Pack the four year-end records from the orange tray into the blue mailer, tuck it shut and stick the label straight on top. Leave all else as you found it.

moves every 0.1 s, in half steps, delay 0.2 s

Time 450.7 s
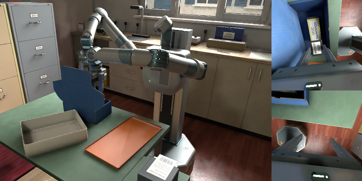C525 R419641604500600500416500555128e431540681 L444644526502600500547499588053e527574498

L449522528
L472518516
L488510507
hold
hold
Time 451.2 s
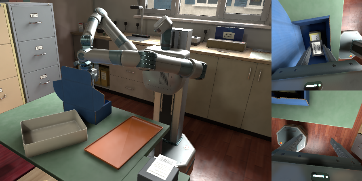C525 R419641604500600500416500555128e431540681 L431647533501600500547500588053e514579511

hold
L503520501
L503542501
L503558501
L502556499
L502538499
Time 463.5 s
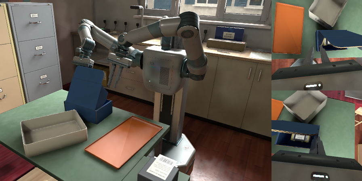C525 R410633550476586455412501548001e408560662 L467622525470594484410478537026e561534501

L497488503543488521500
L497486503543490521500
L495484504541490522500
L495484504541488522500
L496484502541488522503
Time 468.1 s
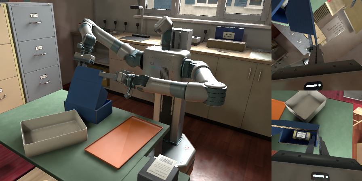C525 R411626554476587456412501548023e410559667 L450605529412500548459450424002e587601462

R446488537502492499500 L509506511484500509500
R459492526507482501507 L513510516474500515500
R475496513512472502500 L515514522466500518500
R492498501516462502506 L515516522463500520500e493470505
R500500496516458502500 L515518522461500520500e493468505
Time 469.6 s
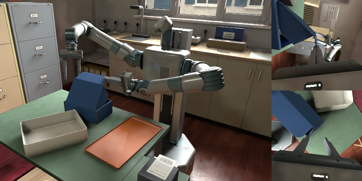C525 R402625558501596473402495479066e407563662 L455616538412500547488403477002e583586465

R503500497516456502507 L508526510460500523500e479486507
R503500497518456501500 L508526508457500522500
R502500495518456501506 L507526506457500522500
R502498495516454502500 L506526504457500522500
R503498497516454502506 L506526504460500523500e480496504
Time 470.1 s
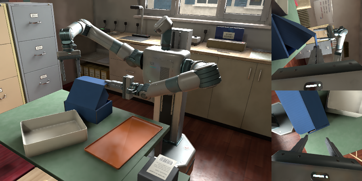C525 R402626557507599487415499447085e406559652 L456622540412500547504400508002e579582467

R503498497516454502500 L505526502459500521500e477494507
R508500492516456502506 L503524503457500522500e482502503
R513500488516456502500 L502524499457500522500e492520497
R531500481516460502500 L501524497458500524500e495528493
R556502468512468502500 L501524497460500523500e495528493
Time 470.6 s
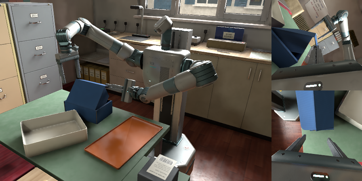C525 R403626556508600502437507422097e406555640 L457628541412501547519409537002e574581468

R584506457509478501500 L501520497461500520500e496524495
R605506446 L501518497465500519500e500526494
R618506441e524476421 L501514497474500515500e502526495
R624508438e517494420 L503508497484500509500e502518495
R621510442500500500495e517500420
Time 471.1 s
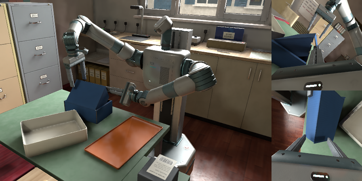C525 R417627547506599511453513413097e410550626 L456633540412500547532426560002e573585467

R611516448e516504422
R593522457498500501496e513508432
R571530468
R547528483
R525516492
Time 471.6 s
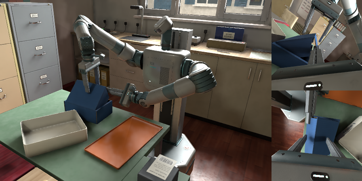C525 R441632535505599511453512412088e414549608 L456634540412501547533430563002e574587466

R510506498499500498500
hold
hold
L503496503498502501514
hold
L503498501
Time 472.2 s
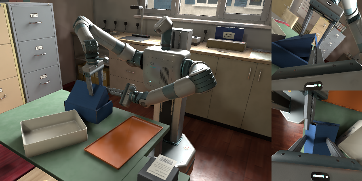C525 R444634534505599510453512412088e414549606 L456634540412501547533430563002e574587466

R503500501
L504498498
L520498492
L541498483e554524484
L560498473e584538478
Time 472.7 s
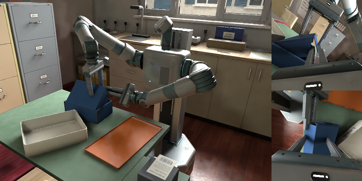C525 R444634534506599511453512412089e414550606 L456634540412501547534430563016e574587466

L566498466498500501500
L553500461491500499500
L533500460482504499497
L507500458471506497500
L490500454462508496500e508450510
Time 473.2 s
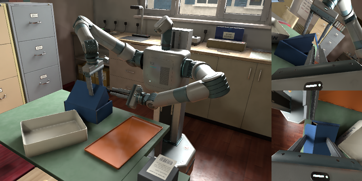C525 R444634534506599511453512412089e414549606 L467634534412501547533431565016e589591463

L480502452457510496497e490426517
L478502451455510495496
L477504449455510495500
L477502449455510495500
L479502448455510495500e458410539
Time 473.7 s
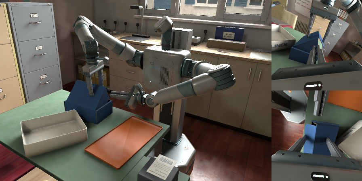C525 R444634534506599511453512412088e414550606 L465634524415516550537449578007e592581465

L479502448455510495500e460422538
L478502446455508495500e458428539
L476502447455508495493e454434541
L468504448456508492500e440434548
L459508452458508491500e425440555
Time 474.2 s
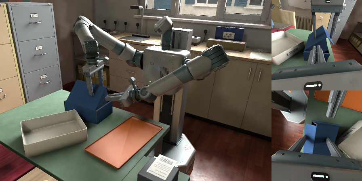C525 R444634534506599511453512412088e414550606 L460635513420535548542476588007e584562473

L442516463463508489500e401450560
L425526477472506485500
L409536490481502484500
L400542500486500482500e371510555
L408548514e390530539
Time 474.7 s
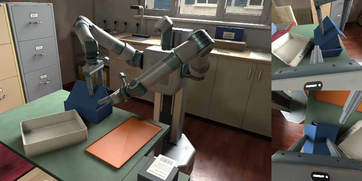C525 R444634534506599511453512412088e414550606 L450638503426553541547498588000e568550484

L423550523495498493500e412542523
R500508494 L449546529e442540511
R497514488 L471536529e468534500
R494520481504500498500 L489522520e485522495
R493522479 Le494512496
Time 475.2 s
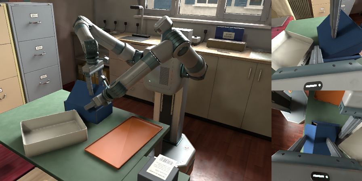C525 R444634534506599511453512412088e414550606 L432648506431562537547500588000e546554493

R495524483498500501500 L502502506500500500500
R498526490489500505500
R499526498480500510500
R502526504475500513500
R504524505471500514500
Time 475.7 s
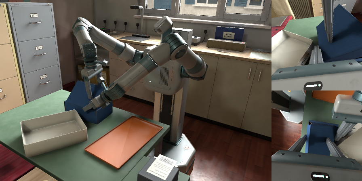C525 R443638531506599511454512412088e414552603 L430651508430562536546500589000e544556493

R505524507469500515500
R504524505472500516500
R504522505475500513500
R503514503482500509500
hold
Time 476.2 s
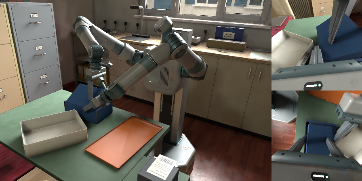C525 R443644532496600491453490412088e412550611 L430651508430562536546501589000e544556493

hold
hold
hold
R504500505507500497503
R506502510512500493511
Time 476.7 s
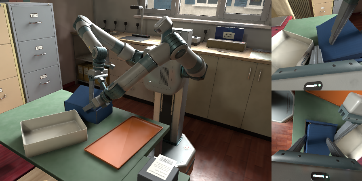C525 R443645532492598484454482413088e412549614 L430651508430562536546501589000e544556493

R510504513518500491500
R511506515520500490507 L505498502
R512516519518498491500 L517486493
R511522517 L533472480502500499500
R511524515507500497503 L556462462507496501500
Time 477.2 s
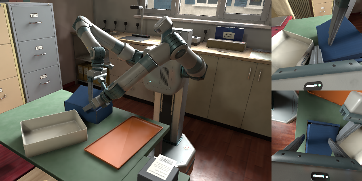C525 R444646533496600492453492412107e412550612 L430651508430562536546500589000e544556493

R509524511e493518488 L572460449514490503510e579492457
R506522508 L587472438526484505506e603514434
R504516505504500498500 L594484433534478508507e616532424
R504492505 L597494432538476508500e626552418
R502466504504500498481 L597496430541474509506e634566421
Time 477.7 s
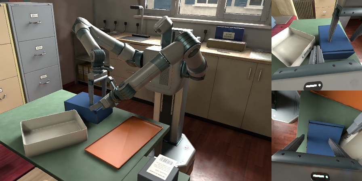C525 R445650535497600495453494412110e411552610 L445644497426556538539490592002e562555484

R491438495 L597496430541476509500e632566433
R479424487504500498460 L598496429541476509503e631568444
R462426477504500498466 L598496429541476509500e627566456
R448438469504500498460 L596496428540474507500e630572464
R439446462504498498465 L596498428540474507500e624568475
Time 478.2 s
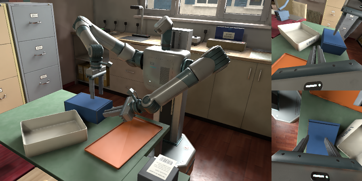C525 R442639533498600497453496412057e412550612 L465644482416539537523465591008e591568470

R436452461504500498470 L598496427540474507504e623566484
R442458465504500498500 L598496429539476510500e614562492
R452466472 L598496427539474510500e612564499
R471478482 L598498427541474509500e606562506
R486488493500500500500 L597498426540474507504e607566512
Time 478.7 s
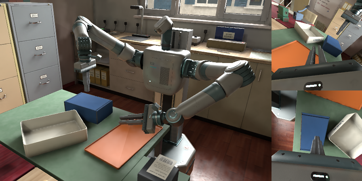C525 R430630526500600500453500412000e413550610 L484643468408526530511443581012e613579466

L597498426540476507500e600560517
L597496426538474508500e593554522
L597498426539474510500e589552526
L599498425539474510504e583552529
L599498425541474509500e575546530
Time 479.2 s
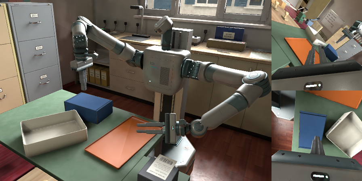C525 R428628524500600500453500412000e413550608 L504643451402513518501422562016e636591469

L599498425540474507500e572540533
L599500425540474507500e566536534
L599500425538474508504e562530535
L601500424539474510500e558534535
L599500425539474510500e553532534
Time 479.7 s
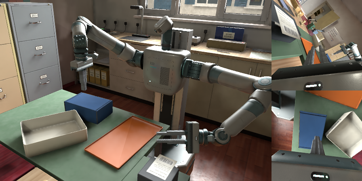C525 R428628524500600500453500412000e413550608 L525643435400504501496407536024e654600476

L595502426538476508500e546522533
L587504432535478507500
L563512442528480506500
L537524454521484504503
L509536470514490503500e488522487
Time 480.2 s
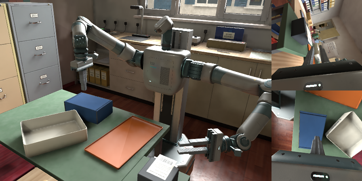C525 R428628524500600500453500412000e413550608 L545644419401500484498400508024e665606483

L492540482e479524481
L488528492e480518482
Le487508488
L496500502
hold
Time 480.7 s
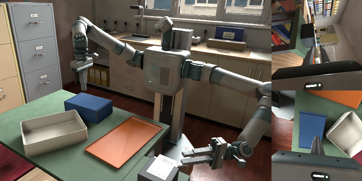C525 R428628524500600500453500412000e413551608 L547651413402500478500400500027e663610482

hold
hold
hold
L499498503
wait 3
R499500503
R497500503 L497496503
hold
R497500503
hold
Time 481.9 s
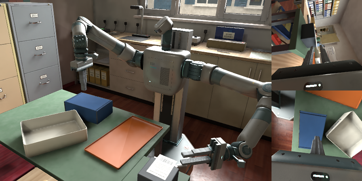C525 R427628524500600500453500412000e413551608 L546652413402500478500400500027e663610482

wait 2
L487498499
L474498495
L462498492
L458498491
L458498493
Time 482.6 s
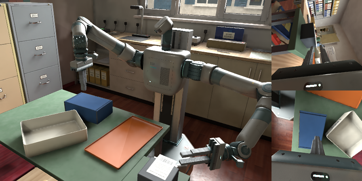C525 R427628524500600500453500412000e413551608 L544652412402500478500400500027e661610480

L464496496
L475498497
hold
hold
hold
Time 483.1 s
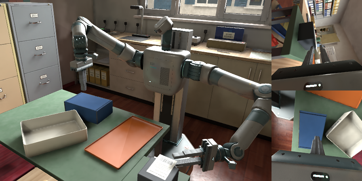C525 R427628524500600500453500412000e413551608 L536652411402500478500400500027e656610477

L501496502500500500473
hold
hold
hold
hold
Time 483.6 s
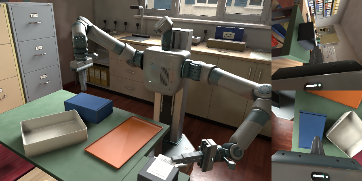C525 R427628524500600500453500412000e413551608 L536652411402500478500400500000e656610477

hold
L502484506
L505468511
L510444520
L513428527
L506426534
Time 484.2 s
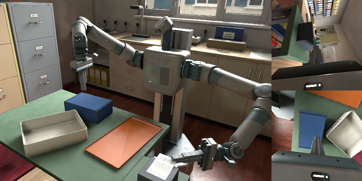C525 R427628524500600500453500412000e413551608 L537649411402500478500400500000e658609479

L493438542
L472458557
L455474568
L436486587500498500500
L425492596
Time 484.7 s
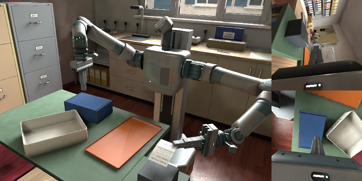C525 R427628524500600500453500412000e413551608 L536637419402500478500400500000e665606483

L430496592
L439496579
L446496570498500501500
L449496566
L451498565
